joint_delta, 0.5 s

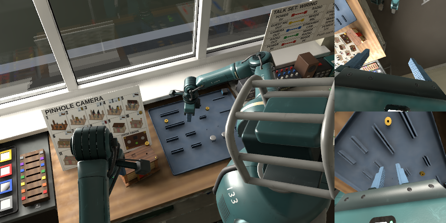R joints 24 81 -54 93 -101 61 1, 348 -498 87, 1 0 -100, 19 -98 0, 31. L joints 122 35 -79 93 -60 115 -112, 390 147 566, 0 0 -100, 0 100 0, 110. Torso joints 500. Base. Camera 171 393 1226, 19 -60 -77, -96 -28 -2

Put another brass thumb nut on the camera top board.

R424538473333662389063500 B500500500
